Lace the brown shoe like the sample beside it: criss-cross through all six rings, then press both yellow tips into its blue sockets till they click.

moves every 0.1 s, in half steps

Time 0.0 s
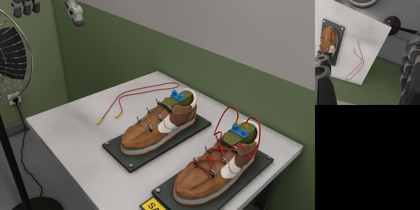C533 R431543433500600500413500549152t500408676i530590678m500590678r470590678e403453341

hold
R500504500
R500516500e500516500
R500532500e500534500
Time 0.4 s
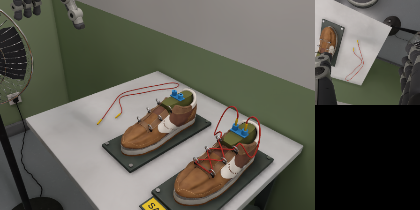C533 R430546433500600500413500549152t500408676i530590678m500590678r470590678e403454341

R500546500e500542500
R500550500e501542502
R500548500e501542502
R502542499e500542500
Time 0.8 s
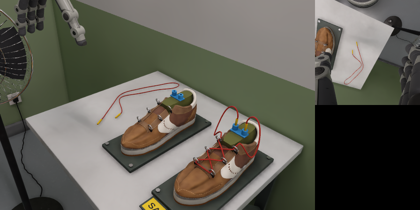C533 R431557433500600500413500549152t500408676i530590678m500590678r470590678e403463341

R500540500e499542498
R500538500e499542498
R500540500e500542500
R500538500e499540498
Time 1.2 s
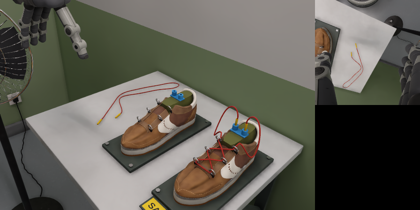C533 R431566433500600500413500549152t500408676i530590678m500590678r470590678e403473341

R500528500e498538497
Re500522497
hold
R502500499
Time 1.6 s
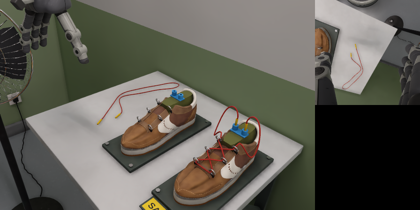C533 R431568433500600500413500549152t500408676i530590678m500590678r470590678e403478341

hold
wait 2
Ri500505498r500505498
Ri500516492r500516492
Ri500522488r500522488
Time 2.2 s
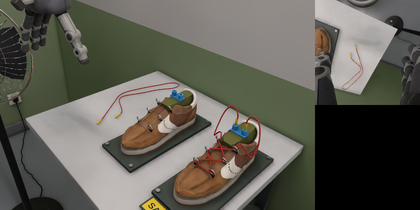C533 R431568433500600500413500549152t500408676i530599674m500590678r470599674e403478341

Ri500523486r500523486
Ri500516489r500516489
Ri500513490r500513490
Ri500509493r500509493
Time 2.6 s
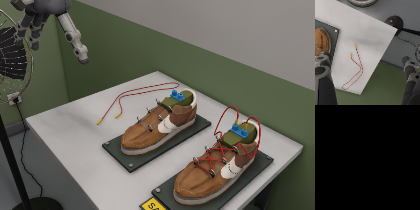C533 R431568433500600500413500549152t500407676i530620661m500590678r470620661e403478341

hold
R501502502t500504500i500503497m500497500r500503497
R512516506t500512500i500501499m500489500r500501499
R526534511501498502500m500488500
